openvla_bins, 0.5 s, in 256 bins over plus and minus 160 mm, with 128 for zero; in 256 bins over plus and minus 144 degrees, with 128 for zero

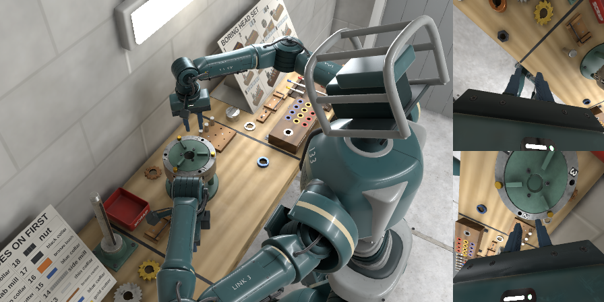R -97 -76 1415, 7 65 76, -98 17 -6, 28. L -82 221 1158, 0 65 76, 0 -76 65, 30. Base. Camera 1219, 0 -65 -76

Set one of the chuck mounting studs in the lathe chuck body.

131 111 183 125 95 90 66 128 128 128 128 128 128 69 128 128 128
